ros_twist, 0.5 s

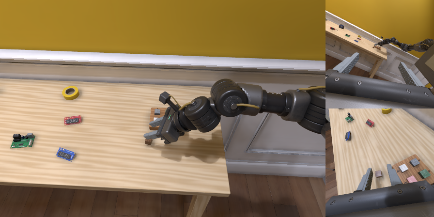R 498 -649 62, 69 -20 -69, -28 -96 1, 40. L 451 115 268, 5 -100 -7, -97 -7 22, 110. Camera 444 -229 672, 3 -64 -76, -100 -5 1

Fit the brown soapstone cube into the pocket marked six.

right_twist: {linear: {x: 0.009, y: 0.010, z: -0.010}, angular: {x: 0.01, y: 0.00, z: -0.03}}
right_gripper: {position: 0.040}
left_twist: {linear: {x: 0.000, y: 0.000, z: 0.000}, angular: {x: 0.00, y: 0.00, z: 0.00}}
left_gripper: {position: 0.110}
